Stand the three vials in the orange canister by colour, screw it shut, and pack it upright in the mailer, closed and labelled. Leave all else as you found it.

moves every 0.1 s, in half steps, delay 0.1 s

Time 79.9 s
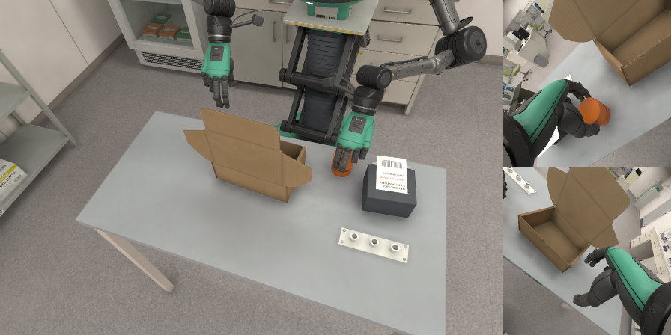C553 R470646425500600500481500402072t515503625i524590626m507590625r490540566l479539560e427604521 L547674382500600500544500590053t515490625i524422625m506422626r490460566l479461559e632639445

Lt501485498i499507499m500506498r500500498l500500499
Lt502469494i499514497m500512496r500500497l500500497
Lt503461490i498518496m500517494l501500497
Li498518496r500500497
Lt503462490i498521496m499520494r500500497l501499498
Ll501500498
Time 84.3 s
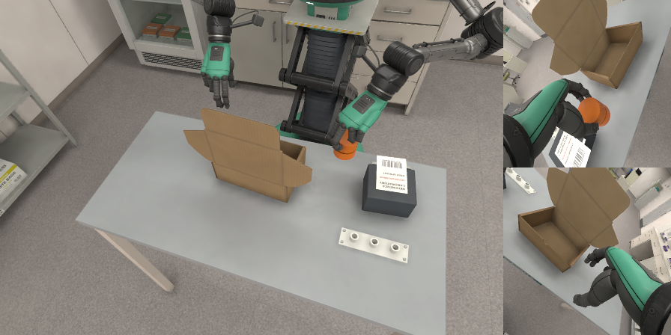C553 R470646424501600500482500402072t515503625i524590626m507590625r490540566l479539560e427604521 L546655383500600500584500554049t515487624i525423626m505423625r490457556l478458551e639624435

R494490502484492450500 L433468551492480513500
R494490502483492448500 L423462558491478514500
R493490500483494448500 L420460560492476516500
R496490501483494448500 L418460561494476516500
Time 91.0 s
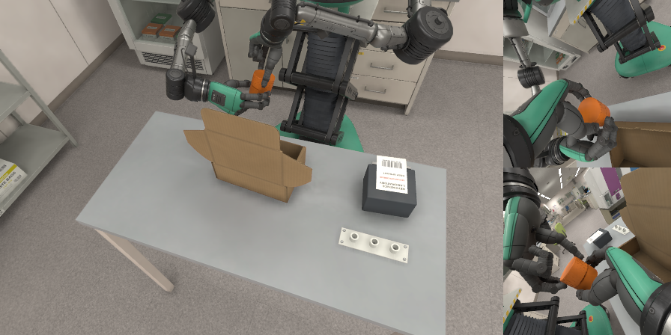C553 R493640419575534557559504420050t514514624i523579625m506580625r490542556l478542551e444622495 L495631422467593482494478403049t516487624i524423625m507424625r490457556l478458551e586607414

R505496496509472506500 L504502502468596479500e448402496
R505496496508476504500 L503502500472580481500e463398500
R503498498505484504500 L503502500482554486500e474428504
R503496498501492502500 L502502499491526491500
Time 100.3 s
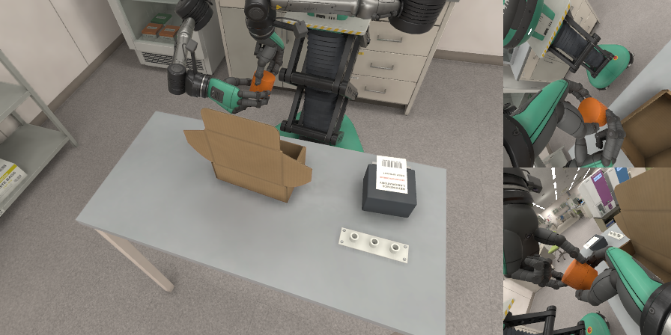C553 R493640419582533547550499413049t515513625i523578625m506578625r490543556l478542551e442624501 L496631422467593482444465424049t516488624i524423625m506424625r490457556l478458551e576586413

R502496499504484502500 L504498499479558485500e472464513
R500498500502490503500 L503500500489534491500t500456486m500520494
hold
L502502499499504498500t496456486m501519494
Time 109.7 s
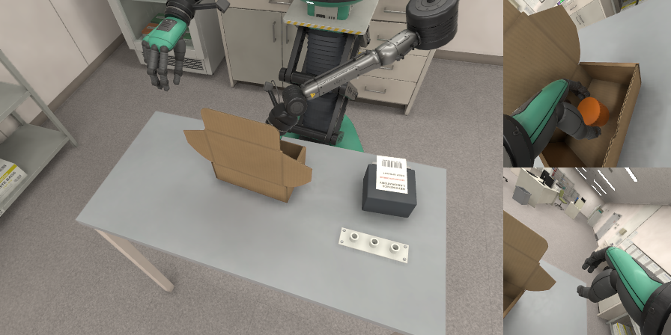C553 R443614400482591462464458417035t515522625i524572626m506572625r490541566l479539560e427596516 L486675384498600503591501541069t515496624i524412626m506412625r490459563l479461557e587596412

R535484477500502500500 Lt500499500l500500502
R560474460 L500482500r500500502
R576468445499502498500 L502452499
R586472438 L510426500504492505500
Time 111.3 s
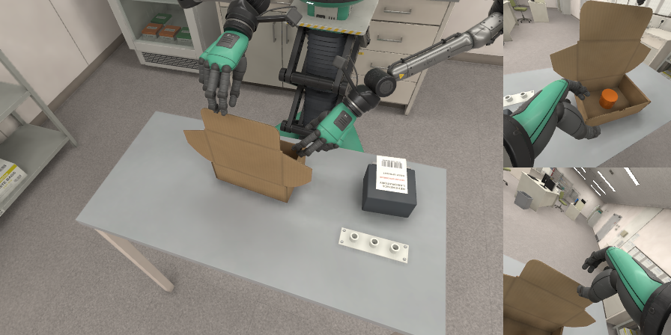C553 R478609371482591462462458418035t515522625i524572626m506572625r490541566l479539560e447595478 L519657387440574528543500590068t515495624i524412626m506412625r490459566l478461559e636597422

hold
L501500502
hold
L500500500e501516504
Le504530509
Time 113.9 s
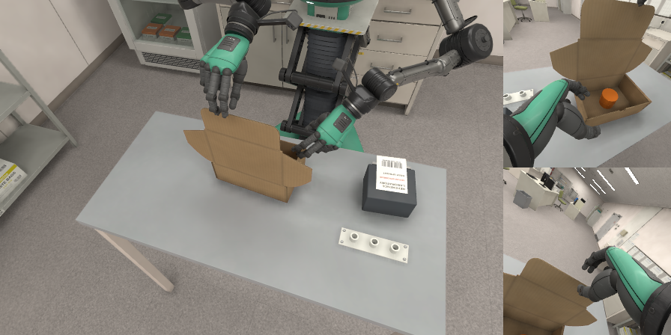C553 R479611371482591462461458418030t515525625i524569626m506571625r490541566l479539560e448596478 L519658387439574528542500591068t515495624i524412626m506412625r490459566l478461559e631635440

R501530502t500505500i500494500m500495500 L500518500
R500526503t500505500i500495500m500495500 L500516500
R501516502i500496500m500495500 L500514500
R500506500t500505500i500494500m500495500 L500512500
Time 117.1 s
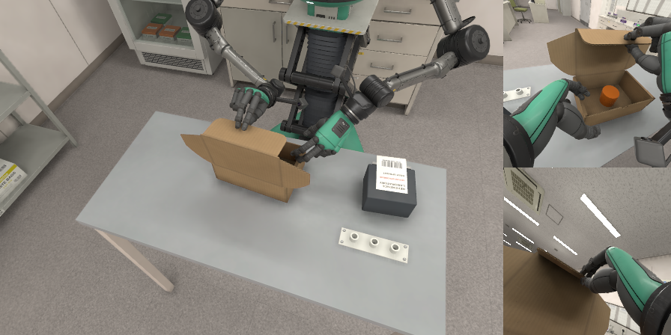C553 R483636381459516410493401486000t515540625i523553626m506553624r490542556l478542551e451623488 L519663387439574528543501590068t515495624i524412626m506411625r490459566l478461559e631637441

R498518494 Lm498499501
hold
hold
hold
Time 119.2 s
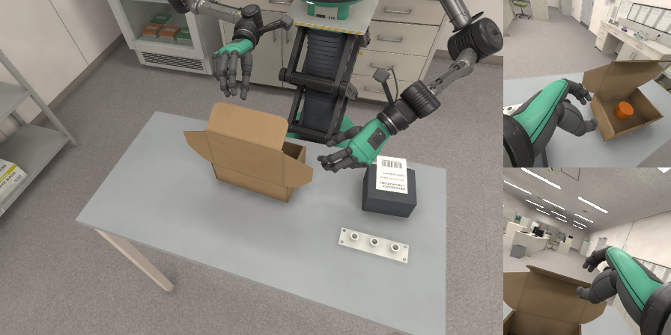C553 R481617392500566425457432440040t515519624i523575625m506574625r490540565l478540559e433608506 L533649366433566532543500590039t515480624i524426625m506426625r490460566l478461559e632630435

R401500513527476446500 L482476410504500509500
R404512507522480452500 L473476435502498506500
R416520504518484460500 L478484459
R425528502517486466500 L484488474501498502500
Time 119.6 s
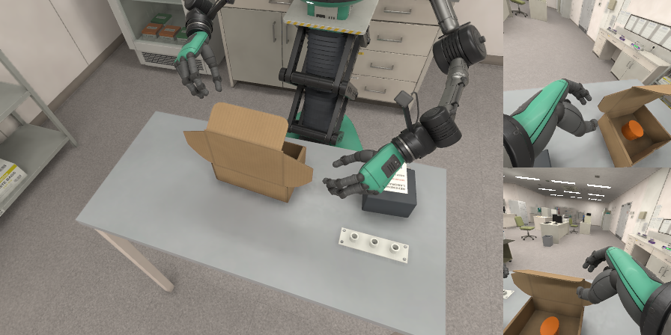C553 R464618395536572441450462422040t515519624i523575625m506574625r490540566l478540559e426598521 L531645349428560535543500590040t515481624i524425625m506426625r490460566l478461559e619628427

R429534497515486469500 L490492483
R427548491515488472500e502506489 L494496492
R428558485513490473500e508536477
R434574481513488473500e516558461
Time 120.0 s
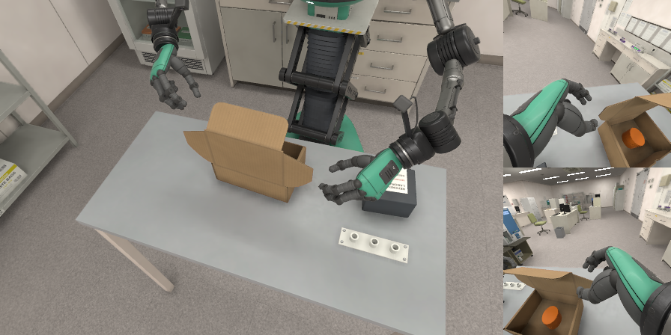C553 R450624395556568453451481415040t515519624i523575625m506574625r490540566l478540559e426595523 L529643345427559535543499590040t515481624i524425625m506426625r490460566l479461559e614627424

R438584476513488473500
R452580475510490480500
R466562480507494485500
R482536488
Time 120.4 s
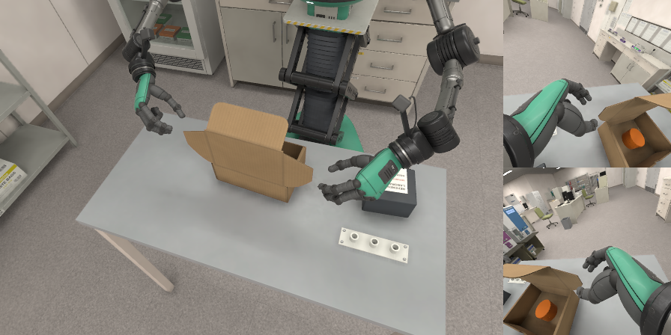C553 R438639391571560464456497410040t515519624i523575625m506574625r490540566l478540559e430607513 L529643345427559535542499591040t515481624i524425625m506426625r490460566l479461559e614627424

hold
hold
hold
hold
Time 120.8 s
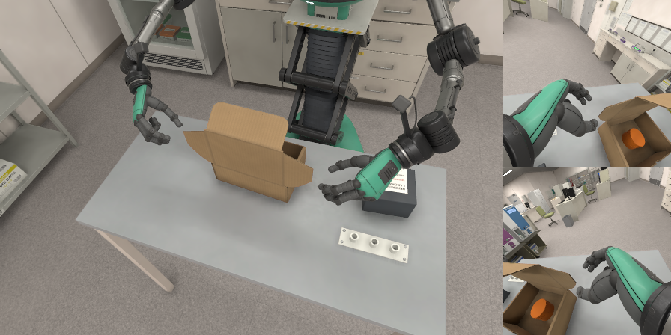C553 R436644389573558465457500410040t515519624i523575625m506574625r490540566l478540559e432610510 L529643345427559535542499591040t515481624i524425625m506426625r490460566l479461559e614627424

hold
Re506518498
R503500500500498500500e513532498
Re516540496
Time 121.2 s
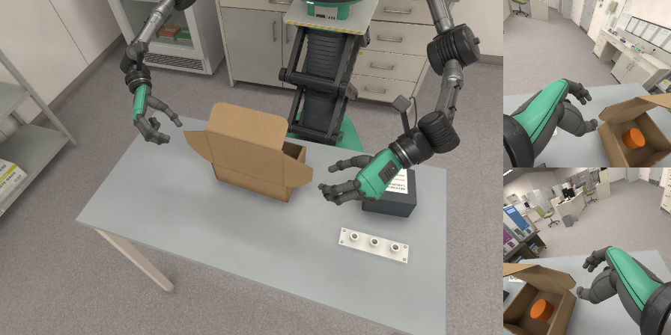C553 R436644389573559465457499410040t515519624i523575625m506574625r490540566l478540559e432611510 L529643345427559535542499591040t515481624i524425625m506426625r490460566l479461559e614627424

Re518538494
Re521540495
Re524540492
R503500500502500499500e527540490
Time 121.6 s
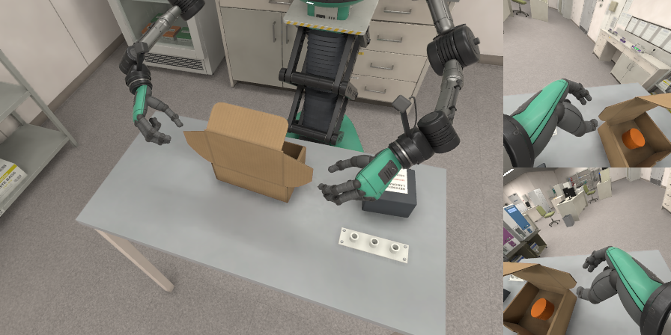C553 R436644389573559465458499409040t515519624i523575625m506574625r490540566l478540559e436618509 L529643345427559535542499591040t515481624i524425625m506426625r490460566l479461559e614627424

R503500500e529538486
R503502500e531536485
Re523526488
hold
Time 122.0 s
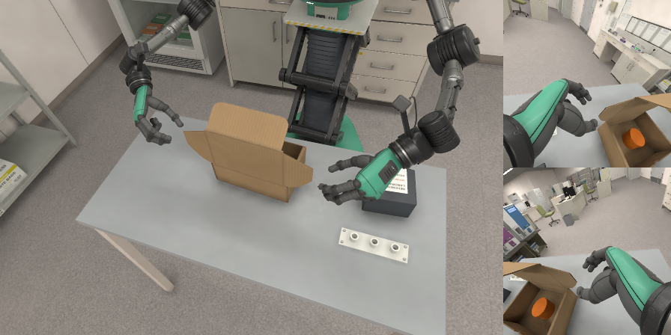C553 R436644389574558465457500410040t515519624i523575625m506574625r490540566l478540559e441626506 L529643345427559535542499591040t515481624i524425625m506426625r490460566l479461559e614627424

hold
L500498500
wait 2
R511504495500498500500t500505500i500496501m500495500 L490506507t500495500i500504500m500505500
R522508489 L481512514498498501500
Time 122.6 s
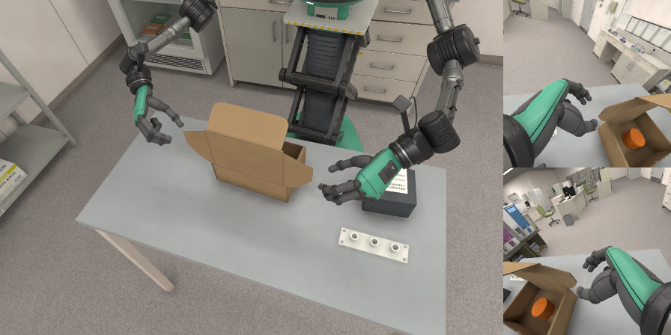C553 R436644389573558466458500409040t515519624i523574625m506574625r490540566l478540559e443628505 L529643345427559535542499591040t515481624i524426625m506426625r490460566l478461559e614627424

R528512485500498500500t500505500i500496500m500495500 L473518517m500505500
R528512485501498502500t500505500i500494500m500494500 L473518517t500496500i500504500m500505500
R528512487t500504500i500494500m500495500 L472514515t500496500m500505500
R528510487t500504500m500494500 L472514515i500503500m500505500
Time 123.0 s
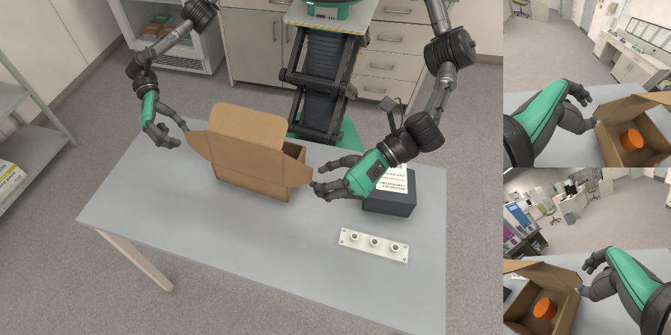C553 R441646386574559467459500409028t515525624i523568626m506567626r490540566l478540559e444629504 L523646348426559534542500591029t515475624i524431625m506433625r490460566l479461559e614629425

R527510490t500505500i500494500m500494500 L472512513500498500500t500496500i500503500m500505500
R523508491i500494500m500494500 L474510512t500496500i500503500m500505500
R514506495t500505500i500494500m500494500 L486506508t500496500i500503500m500505500
R506502498t500505500i500493500m500494500 L495502504t500496500i500503500m500505500
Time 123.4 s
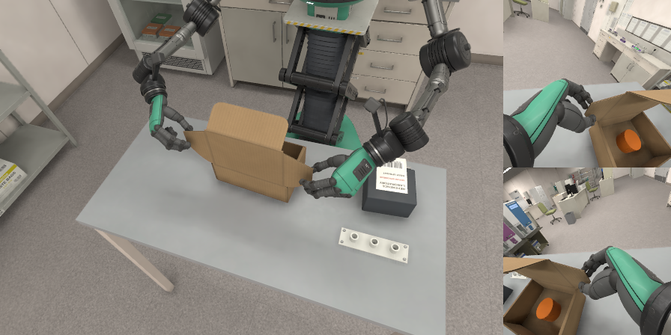C553 R446648384574559467459500409015t515530625i523561626m506560626r490540566l478540559e446630502 L518649350426559533541500591019t515471624i524434625m506439625r490460566l479461559e612631426

Rt500505500i500493500m500494500 Lt500496500i500503500m500505500
Rt500505500i500493500m500494500 L500498500t500496500i500503501m500505500
Rt500505500i500494500m500495500 Lt500496500i500504501m500505500
R500500503500502500500t500505500i500496499 L501500502500498500500t500496500i500504500m500505500
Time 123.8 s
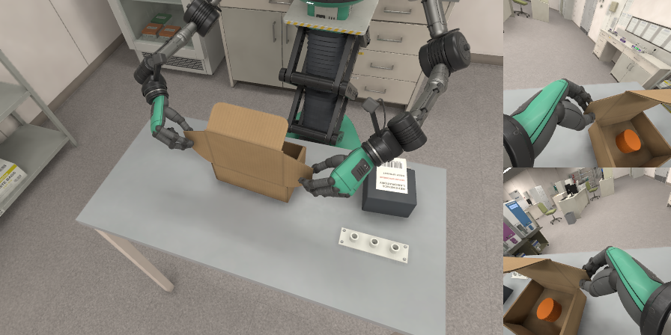C553 R447648384574559467459500409002t515536625i524554626m506553626r490540566l478540559e446630502 L518649351426559533541500591010t515466624i524438626m506445625r490460566l479461559e612631426

R503500508500516500500t500502500i500497499m500498499 L503500508500484500500t500496500i500506500m500504500
R506502515500532500500t500507497i499495498m499496497r500500499 L507502517500468500500t500496500i500506500
R513502525500546500500t501513495i498492497m499493496r500500497l501500498 L508500529500454500500t500501500i500506500m500501499
R521502529500554500500t502518493i497491496m499490495 L506500535500446500500i500507500
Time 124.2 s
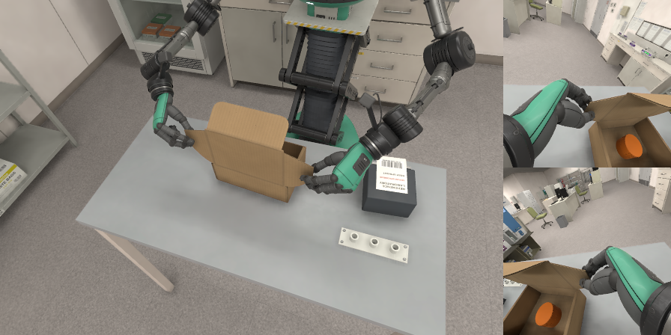C553 R447649385568559457446500416000t515537625i524551626m506552626r490540566l478540559e445632507 L519649352422559522527500596002t516463625i524444626m507447626r490460566l478461559e616632429

R527500530500556500500i498492497r500500497l501500497 L501500539500444500500t500493498i499503499m499505498r500499499e513548555
R530500525500554500500r500500497 L497498537498444501500t501486495i498504497m499508496r500500497l501499498
R531500519500552500500l500500498 L495496534498446501500t502480493i498506496m499511495
R536500516500552500500m499489494r500500497l500500498 L492496533500446503500t503483494m499512494r500500497l501500497
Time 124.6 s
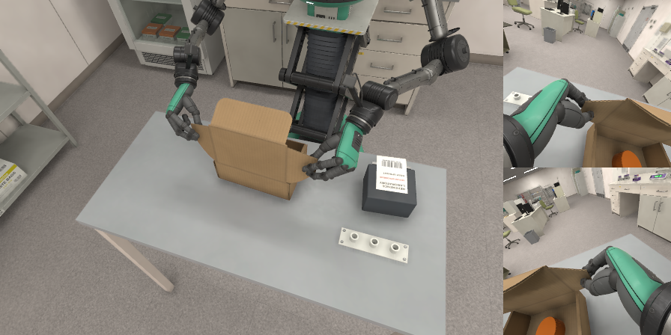C553 R451649390547559435419500442000t514539624i524550625m507553626r490540562l479540556e448639519 L520649358420559491490501599000t514461624i523449626m506446626r490460565l479461558e620641439

R538502512500550500500 L487498534501448502500t505485495i499506497m499514493r500500497l500500498
R540502511500546500500t503515494m498489494r500501497l500501498 L483498534501452502500t505487496i498507497m499515493r500500497l500500498
R538502505502536499500 L479500532500464500500r500500497l500500498
R536502501502524499500i497490496r500501498l500501498 L477500529500476500500
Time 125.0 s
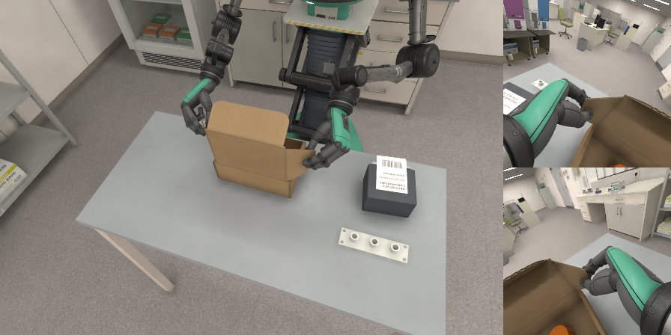C553 R456648393523559422404499472000t516539624i524551626m507551625r490541559l479540554e463650518 L519649363427558465457500590000t515460624i523448625m509447626r490460561l479460556e609651450

R534504500502518499500t502516494m500492496r500501498l500501498 L476502525500482500500r500500497l500499498e463510514
R536504499502516499500 L475500523501484502500e464506509
R536504496502516499500 L474500521501484502500t503484494m496511494r500499498l500499498e464502504
R536502491500516500500t500517494m499495498r499501499e524502475 L472498520503484500500e464500499
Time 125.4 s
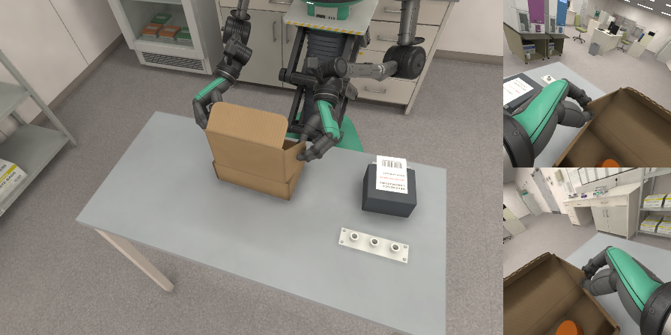C553 R461648393512559420401500485000t517537624i525552626m507549624r490542557l478541552e472653515 L515649368432558455445500584000t516462625i523447625m509449626r490460558l479459553e601654454

R533502488501516502500e515496472 L470500517502484499500r500499499l500499498e465496493
R532504487503514500500e511494467 L468500513500484500500m500509495r499499499e465494489
R529504486502512499500e511494470 L469500512500488500500e469492488
R525504487502508499500e506494474 L473500510503492500500t501483494i499508497r499499499e476492488
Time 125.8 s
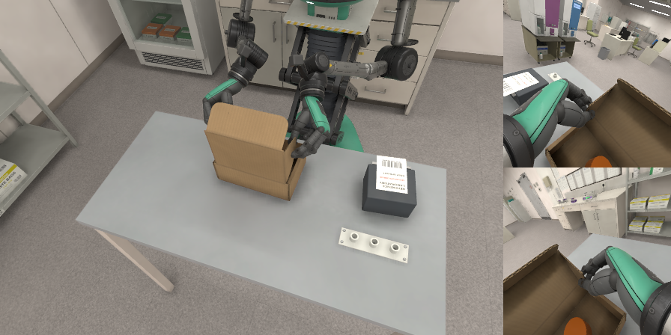C553 R466648392502559419400500498000t518536625i525553626m507549625r490542556l478542551e476653510 L511649370438558447435501576000t518461624i523445626m506448626r490459557l478458551e594654454

R519504489t497519493r500501499e503494483 L479500508503498500500t498484494i498510496r500499499e486494491
Re500496490
R514504495
hold
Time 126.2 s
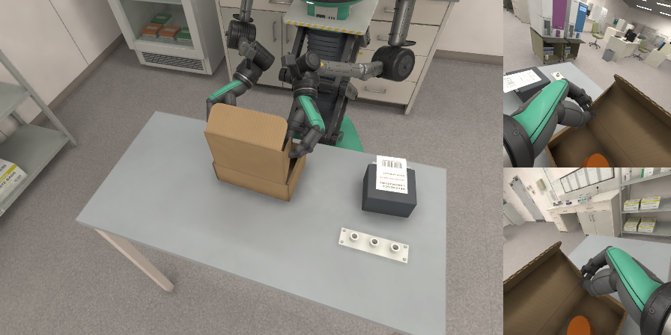C553 R467648391498558419400499503001t519536625i525554627m507550625r490543556l478542551e476652507 L510649370441559444432501573001t519461624i524443626m507446627r490458556l478458551e591653452

Lt496485494m498513493r500499499
R513506498500494497500t495519493m499495497 L490500507501504504500
R514510502499494498500e488500511 L492506513497504507500i498510496e514502499
R514516509493494497500e485502523 L495514521493504510500e527506507
R516524516487494499500e487508537 L498520524487506517500e536510519
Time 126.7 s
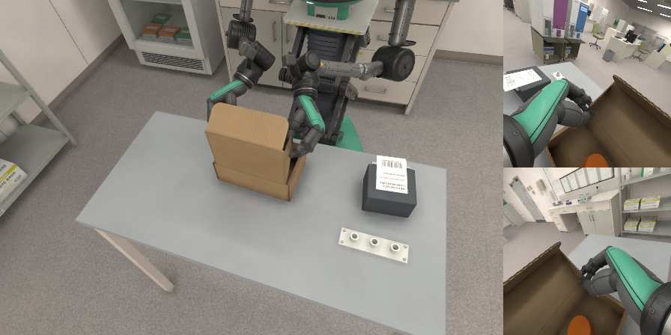C553 R467648391498558418400499503001t518537625i525555627m506550625r490543556l478542551e476652507 L510649371441557443431501573001t517461624i523443626m504447626r490457556l478458551e592653452

R517530520484494499500 L497526527485506521500e538514529
R518534519483494497500 L497530527484506522500
R516538516483494497500 L498534524484506522500
R517540513483494497500t495518493 L498538521484506522500
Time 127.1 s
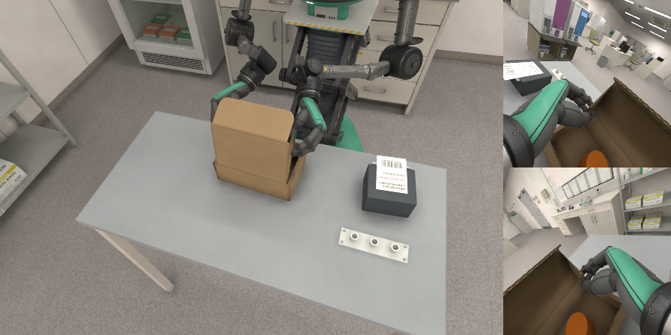C553 R469651395498548412400499502001t517537625i525555627m506551625r490543556l478542551e474654515 L511652375435543437431501572002t516461624i523443626m504446627r490457556l478458551e600655457

R515540511487494499500 L496538518487506517500
R515536507492494499500 L493534515493506510500
R506530505 L497528510499506506500
R496522505 L506520501
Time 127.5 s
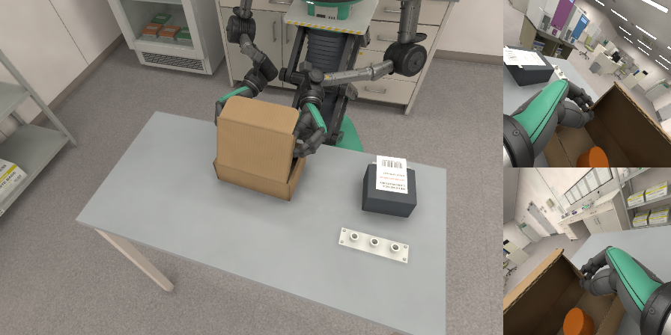C553 R470656398498537407400499502001t515537625i526555627m506552626r490543556l478542551e475656522 L513657378431528433431502572003t514462624i524443626m504445627r490457556l478458551e604657462

R491516504t499518493i495485494 L509514496
Lt502485495i498513495m501516492
R500508497
R502508496
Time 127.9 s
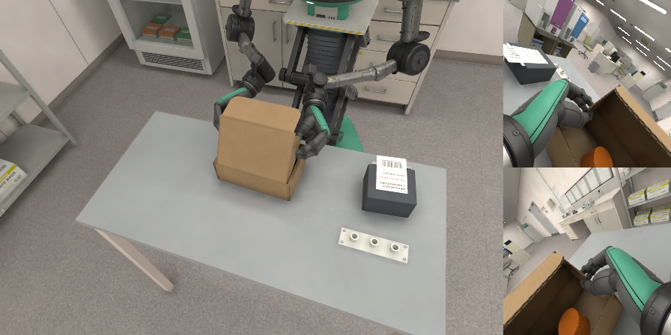C553 R469658400499536407400499501000t513538624i525554626m506552626r490543556l478542551e474656525 L515659378430527434432501573001t513461624i524444625m505446627r490457556l478458551e607657463

L494502499502504499500i497510497m497514493
hold
Rt501513495i497489496m500495498 Lt501482493i497511496m496516491
R503504500502498499500t500504499i499496499m500498500 L494506502t501479492i497512495m495517490
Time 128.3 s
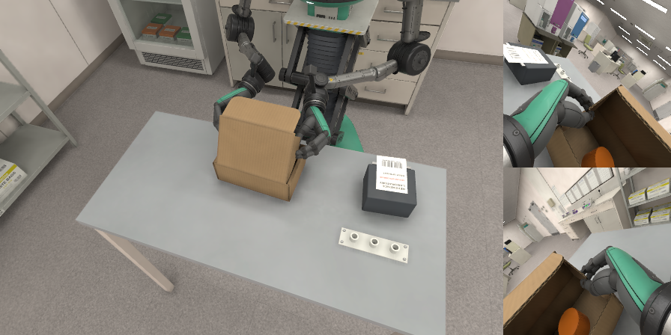C553 R469658400499537407400500501000t513537624i525554626m506552626r490543556l478542551e474656525 L515659378430527434432501573001t515462624i524446626m510446627r490457556l478458551e607656463

R501500502502500499500t500499500i500501500m500501500 L497510502t502479492
R501498502i500501500m500501500 L497514502
Rt500499500i499502500m500502500 L497512502i497512495
R501502502t500498500i499502500m500503500 L497512502
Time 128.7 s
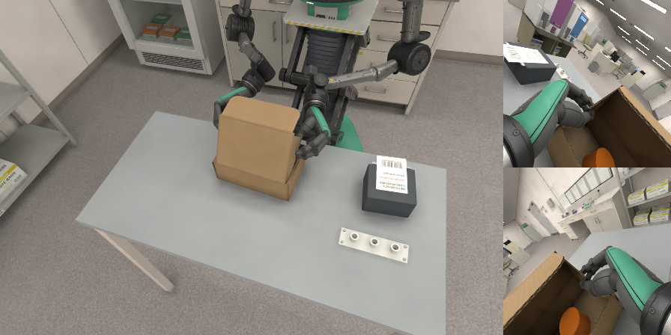C553 R469657400499537407400500501004t514535625i525555627m506553626r490543556l478542551e474656525 L515660378429527435432501574000t516461624i524446625m506447626r490457556l478458551e608657463

R502500506t500495499i500508500m500508499r500499501l500499501
R504500516t501490500i500515499m500513499r500499502l500499504
R510498527t501486500i500519497m500516500r500498506l500499503e492498523
R512496541t501487500i499516497m500514500r500499504l501499506
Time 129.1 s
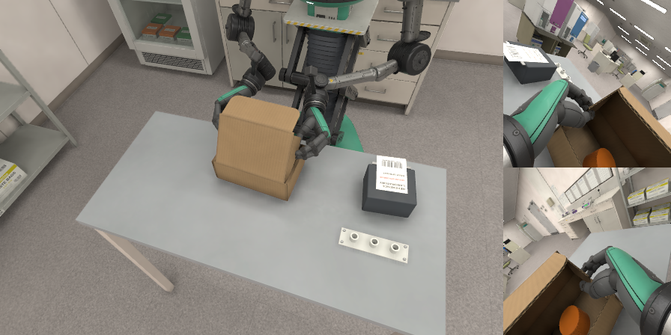C553 R469657402499537407400500501016t514531624i524563627m506560625r490542557l478541552e474656527 L515660378429527435432501574000t516461624i523447625m507447626r490457556l478458551e608657463

R515490551502498503500t501493500i499506499r500497504l501499504
R512464551511488515500i500500501r500498503l501499504
R507434544520478525500i500497501r500499503
R505416534529472533500e433470506
